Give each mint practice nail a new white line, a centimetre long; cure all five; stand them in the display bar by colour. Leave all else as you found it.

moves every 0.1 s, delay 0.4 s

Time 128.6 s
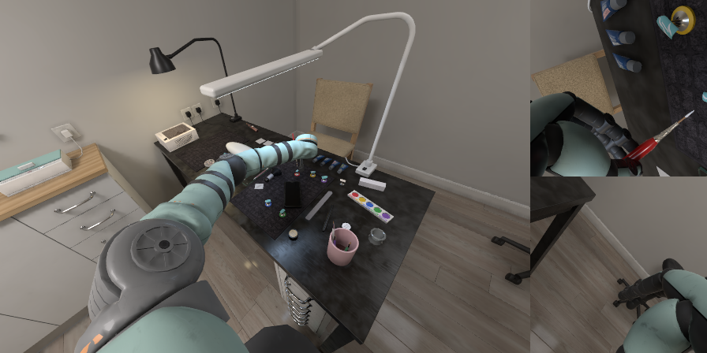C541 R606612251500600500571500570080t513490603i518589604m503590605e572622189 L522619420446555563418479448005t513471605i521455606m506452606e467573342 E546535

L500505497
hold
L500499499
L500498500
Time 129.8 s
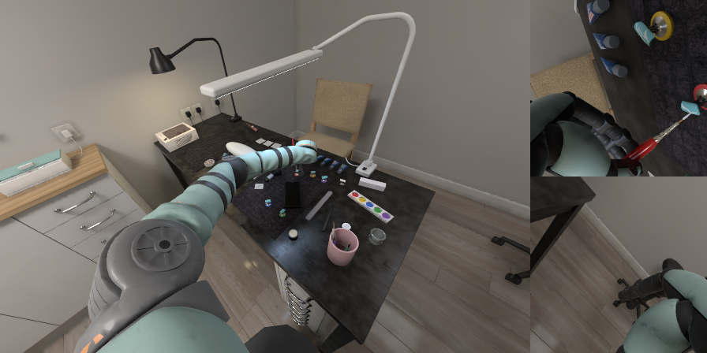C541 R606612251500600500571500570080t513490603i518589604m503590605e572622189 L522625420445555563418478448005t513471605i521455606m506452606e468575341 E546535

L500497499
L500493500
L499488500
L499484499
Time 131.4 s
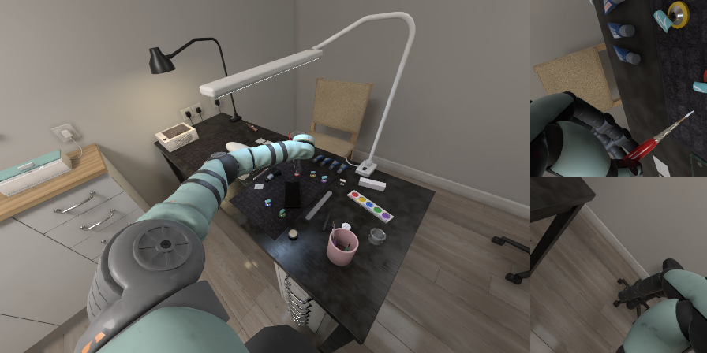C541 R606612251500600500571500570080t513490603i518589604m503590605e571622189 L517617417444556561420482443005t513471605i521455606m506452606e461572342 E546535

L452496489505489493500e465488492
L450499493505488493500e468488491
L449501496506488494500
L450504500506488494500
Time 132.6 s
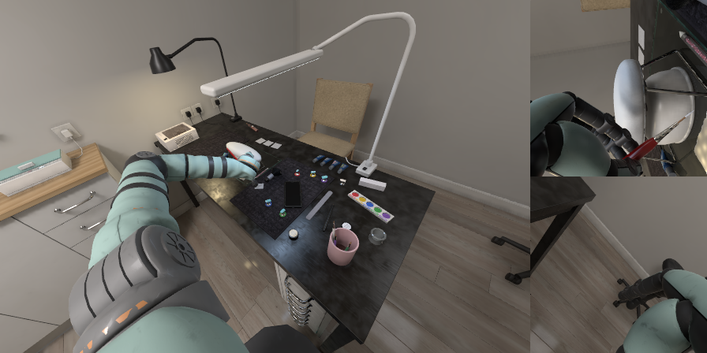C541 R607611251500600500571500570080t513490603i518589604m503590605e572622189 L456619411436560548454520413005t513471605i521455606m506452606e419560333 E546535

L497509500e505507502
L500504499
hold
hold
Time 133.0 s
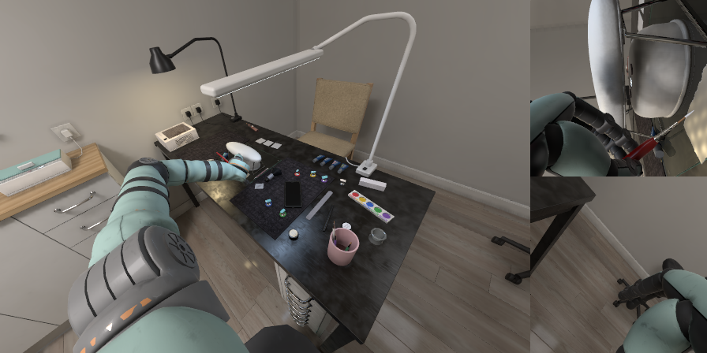C542 R607611251500600500571500570080t513490603i518589604m503590605e572622189 L445625417436562545463526411005t513471605i521455606m506452606e418564332 E546535

hold
L500501499501500500500
L500503499
L500503499501500499500
L500502499
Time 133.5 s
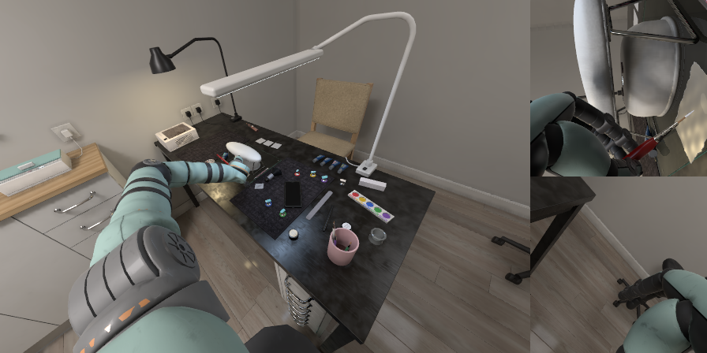C542 R607611251500600500571500570080t513490603i518589604m503590605e572622189 L445628417435562545463526411005t513471605i521455606m506452606e419566333 E546535

hold
L501499498
L502499498
L503498499
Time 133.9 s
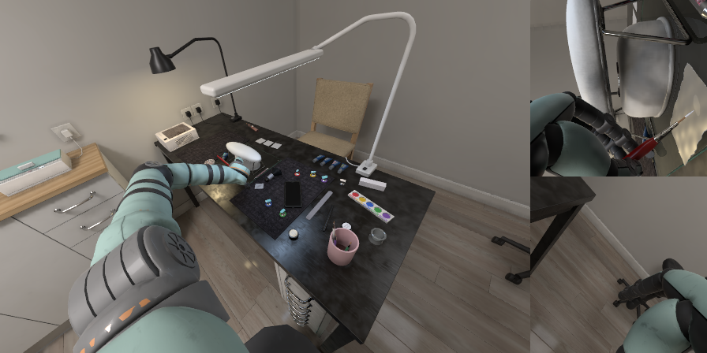C542 R607611251500600499571500570080t513490603i518589604m503590605e572622189 L445630418436562546463527411005t513471605i521455606m506452606e419567332 E546535

L503498499
L503498499
L503498499
L503497499
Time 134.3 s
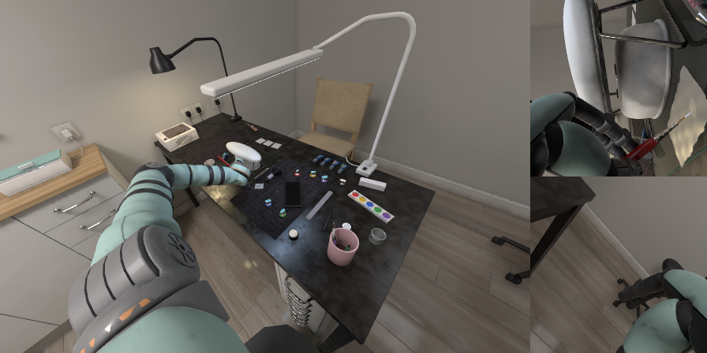C542 R607611251500600500571500570080t513490603i518589604m503590605e572622189 L445630417436562546463527411005t513471605i521455606m506452606e420568332 E546535

L500496499
L497496498
L495497498
L495498498
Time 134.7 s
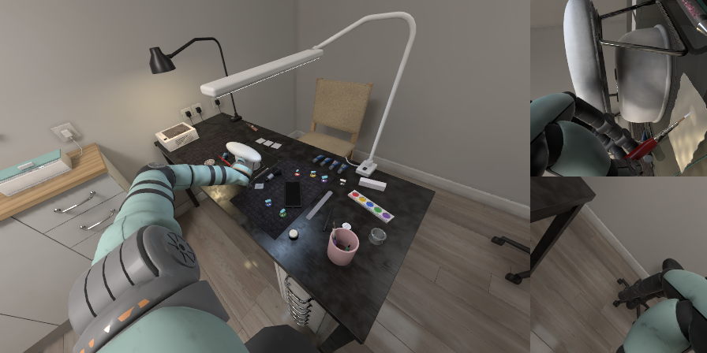C542 R607611251500600500571500570080t513490603i518589604m503590605e572622189 L447630418436562546463527411005t513471605i521455606m506452606e420569333 E546535

L496499499
L499499499
L502499499
L503498499
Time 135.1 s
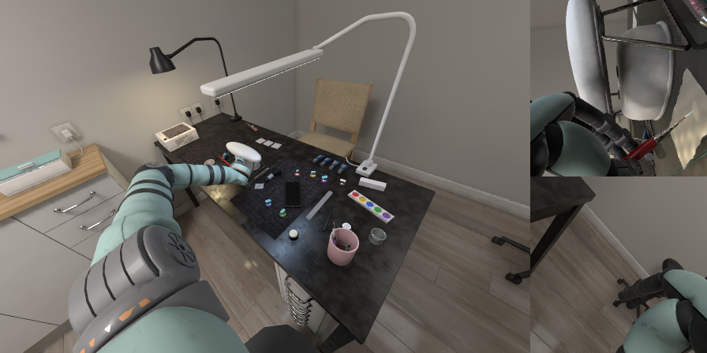C542 R607611251500600500571500570080t513490603i518589604m503590605e572622189 L445630418436562546463527411005t513471605i521455606m506452606e420568333 E546535

L503498499
L503498499
L503498499
L503497499
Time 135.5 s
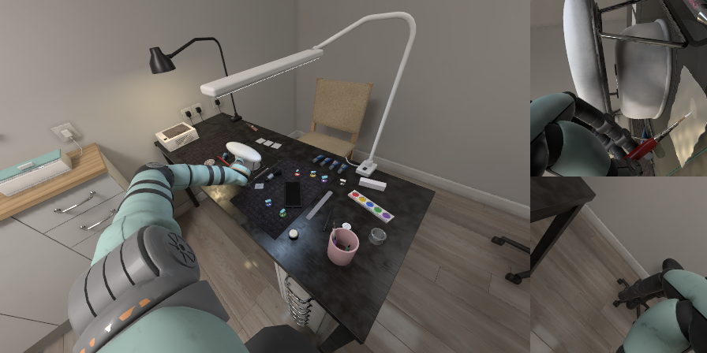C542 R607611251500600500571500570080t513490603i518589604m503590605e572622189 L445630418436562546463527411005t513471605i521455606m506452606e420568332 E546535

L502494498
L501490498
L502483496
L505479491498499501500
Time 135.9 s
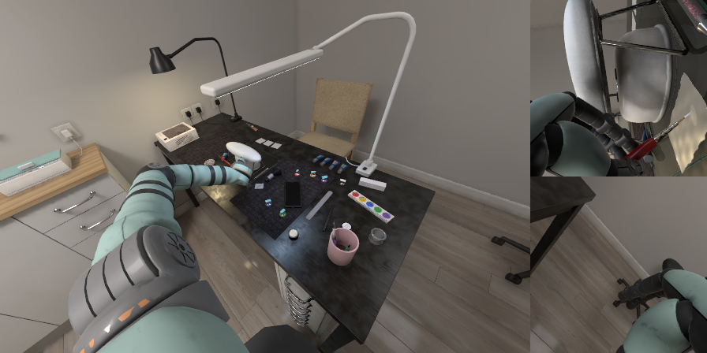C542 R607611251500600500571500570080t513490603i518589604m503590605e572622189 L447630418436562546463527411005t513471605i521455606m506452606e420569333 E546535

L513483480496499502500
L523489469494499503500
L528493464493498504500e505500503
L529494462492498504500
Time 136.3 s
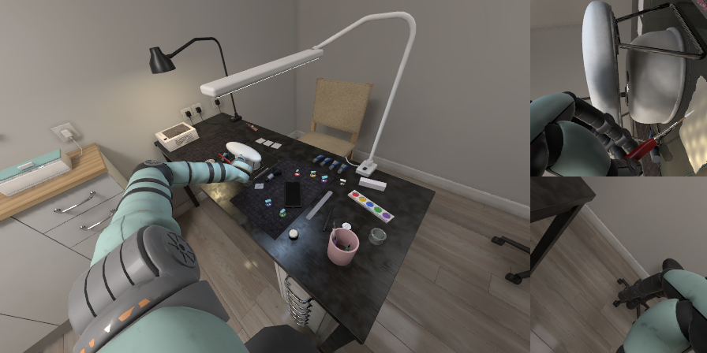C542 R607611251500600499571500570080t513490603i518589604m503590605e572622189 L448625417436562545463527411005t513471605i521455606m506452606e419566333 E546535

L529495462492498504500
L529495462492498504500
L529495461492498504500
L528495462493498504500
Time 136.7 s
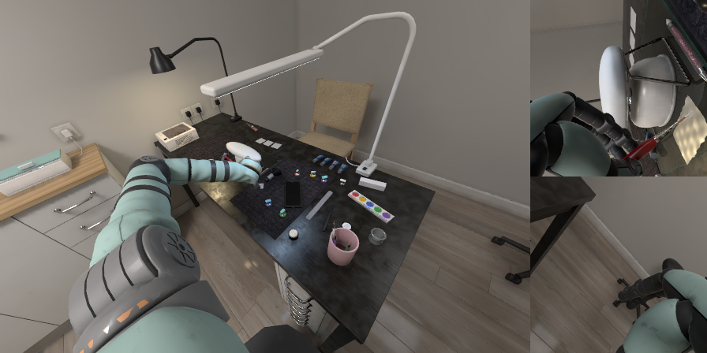C542 R607611251500600499571500570080t513490603i518589604m503590605e572622189 L458622403432563538464517408005t513471605i521455606m506452606e419563333 E546535

L525496466493498503500e518519503
L522495471494499503500e518516503
L516496478496499503500
L511497485497499502500
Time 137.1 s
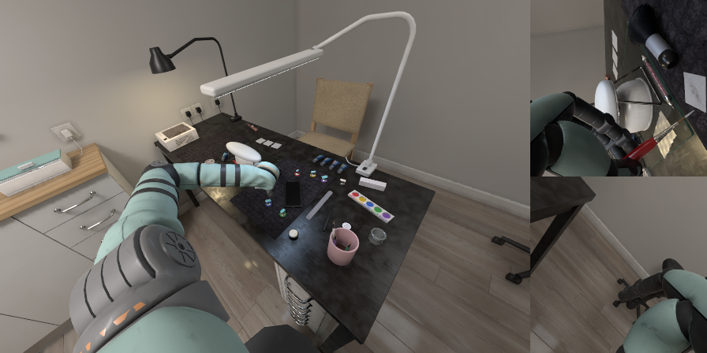C542 R607611251500600499571500570080t513490603i518589604m503590605e572622189 L470620387428563529465504406005t513471605i521455606m506452606e423569334 E546535

L506498492
hold
hold
hold
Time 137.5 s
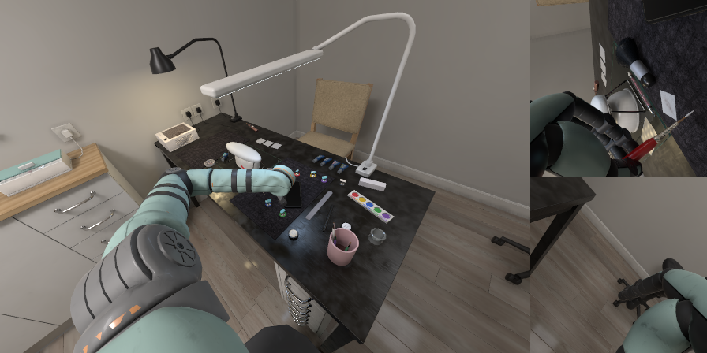C541 R607612251500600499571500570080t513490603i518589604m503590605e572622189 L478619376425562524466495406005t513471605i521455606m506452606e430576336 E546535

L501503499
L503507500
L504507500
L503506500
L502506499
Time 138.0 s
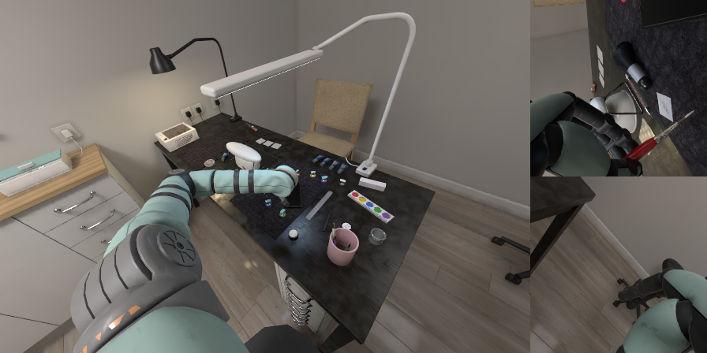C541 R607612251500600500571500570080t513490603i518589604m503590605e572622189 L479619375424561523467494406005t513471605i521455606m506452606e431578336 E546535

L501505498500500500500
hold
L500500498
L499499498
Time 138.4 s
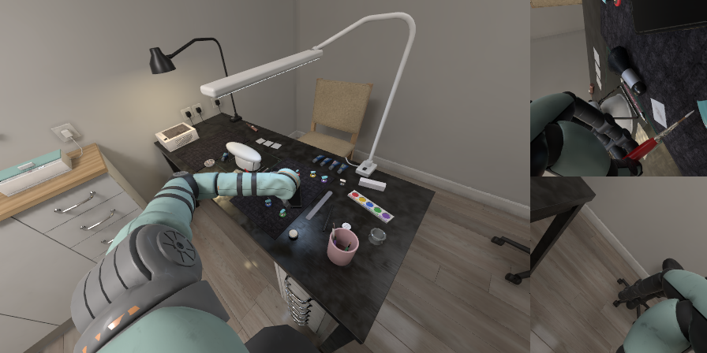C541 R607612251500600500571500570080t513490603i518589604m503590605e572622189 L481623375424561523467494406005t513471605i521455606m506452606e433580335 E546535

L497498498
L496497498
L496498498
L497498498
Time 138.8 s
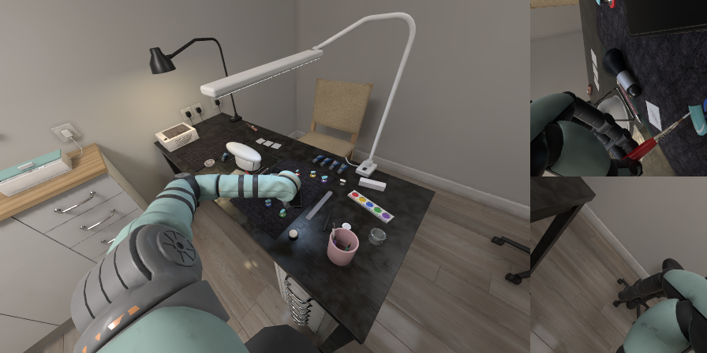C541 R607612251500600500571500570080t513490603i518589604m503590605e572622189 L481625375424561523467494406005t513471605i521455606m506452606e433581335 E546535

L497498497
L497498497
L497498498
hold
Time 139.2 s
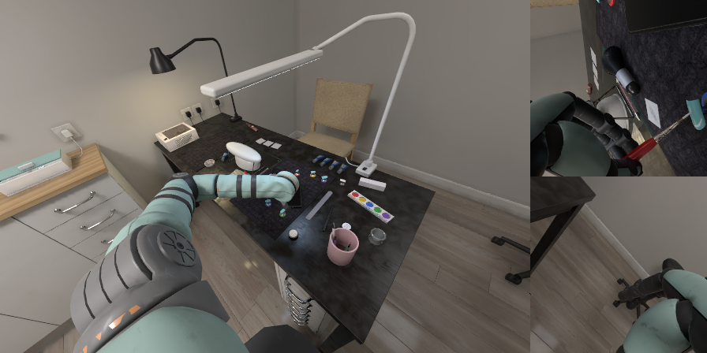C541 R607612251500600500571500570080t513490603i518589604m503590605e572622189 L480625374424561523467494406005t513471605i521455606m506452606e432580335 E546535

L499498499
L499493499
L499488500
L500485500
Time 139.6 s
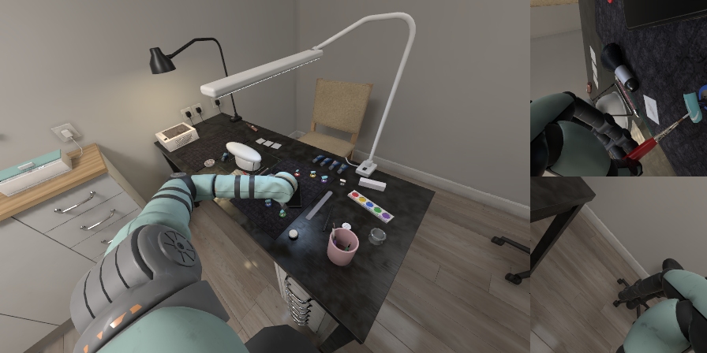C541 R607612251500600500571500570080t513490603i518589604m503590605e572622189 L478625374424561523467494406005t513471605i521455606m506452606e431580335 E546535

L501484500
L501489499
hold
L500498499
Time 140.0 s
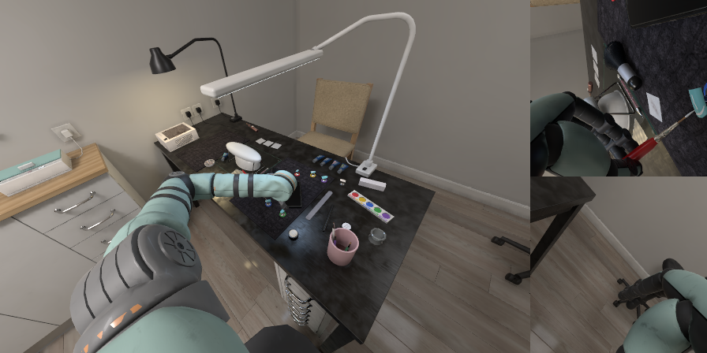C541 R607612251500600500571500570080t513490603i518589604m503590605e572622189 L478622374424561523467494406005t513471605i521455606m506452606e430579335 E546535

hold
L501498498
L509499493499504502500
L518499488497509504500
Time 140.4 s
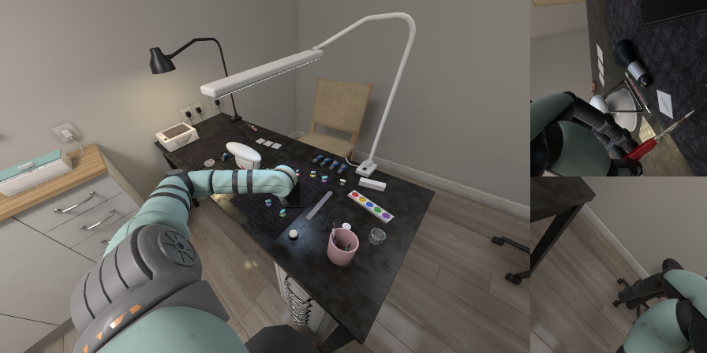C541 R607612251500600500571500570080t513490603i518589604m503590605e572622189 L478618374424561523467494406005t513471605i521455606m506452606e430578335 E546535

L523499485496512505500
L526500483496513505500
L526499483496513505500e518506503
L524499484496512504500e517504503
L518499487496509503500
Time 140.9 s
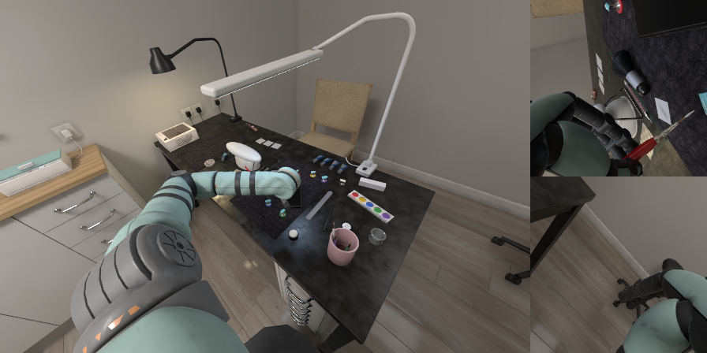C541 R607612251500600499571500570080t513490603i518589604m503590605e572622189 L482619372424560526461491408005t513471605i521455606m506452606e433579336 E546535

L512499491498506503500
L506499495499503501500
L502498498
hold
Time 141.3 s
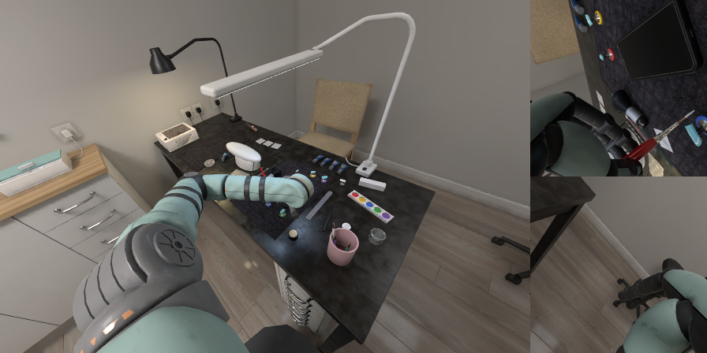C541 R607612251500600500571500570080t513490603i518589604m503590605e572622189 L494619366426556537445482418005t513471605i521455606m506452606e440582337 E546535

L499498499500500500500
L499499498
L498503497
L497507497501501501500
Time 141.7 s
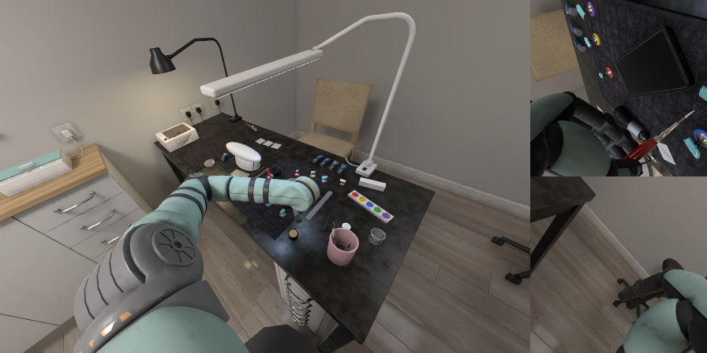C541 R607612251500600500571500570080t513490603i518589604m503590605e572622189 L497619364427555540441479422005t513471605i521455606m506452606e442583337 E546535

L496507497
L497506497
L499505498
L500505498
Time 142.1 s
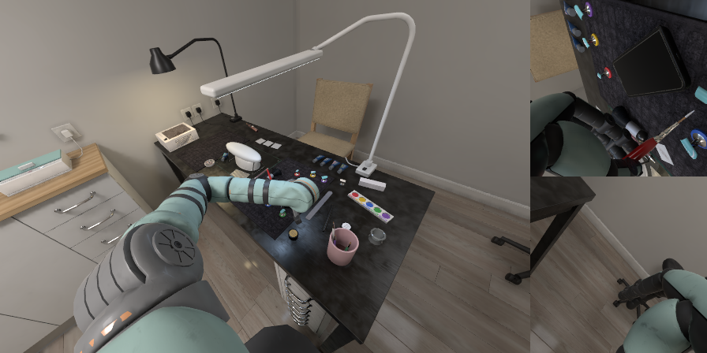C541 R607612251500600500571500570080t513490603i518589604m503590605e572622189 L497621363427555540441479422005t513471605i521455606m506452606e442584337 E546535

L500503498
hold
L501498500
L502498501
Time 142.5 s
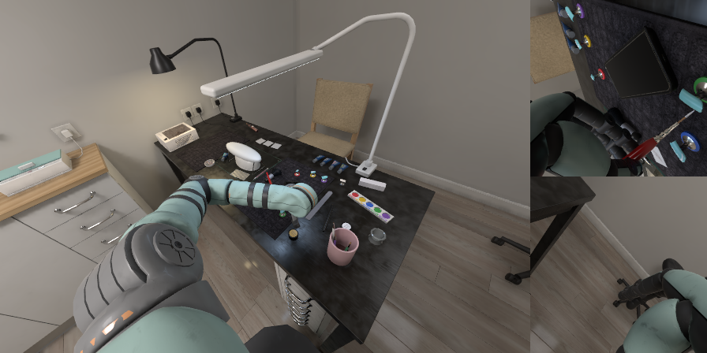C541 R607612251500600500571500570080t513490603i518589604m503590605e572622189 L496624363427554541441479422005t513471605i521455606m506452606e441585336 E546535

L502499501
L502498501
L502498501
L502498501
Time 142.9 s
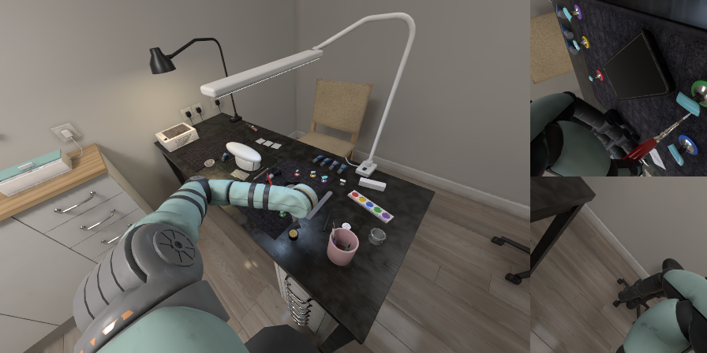C541 R607612251500600500571500570080t513490603i518589604m503590605e572622189 L496625363427554541441479422005t513471605i521455606m506452606e442585336 E546535

L502498501
L502498501
hold
L500498500
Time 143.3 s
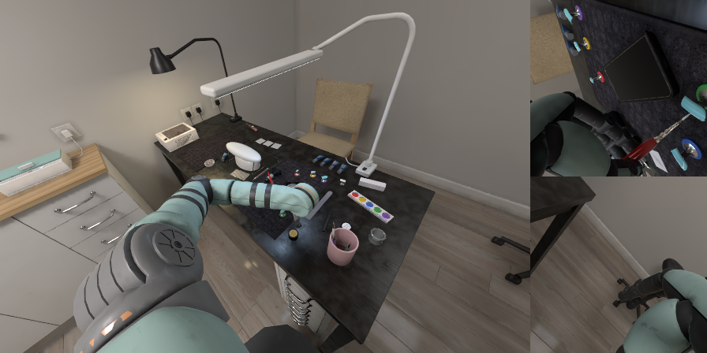C541 R607612251500600500571500570080t513490603i518589604m503590605e572622189 L497625364427554541441479423005t513471605i521455606m506452606e442585336 E546535

L499493500
L499488500
L498485499
L498485498
